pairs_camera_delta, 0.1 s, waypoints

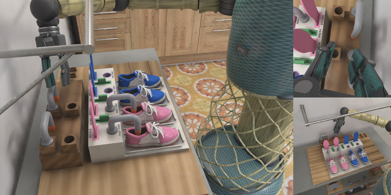R -294 -56 879, 10 97 22, -99 9 7, 40. Base. Camera 721, 0 -78 -63

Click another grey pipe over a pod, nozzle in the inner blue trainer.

position x=-15 y=+69 z=-72 rotation rx=+6.4 ry=-8.5 rz=-0.6 | base forward=+0 left=+0 turn_left=+0.0
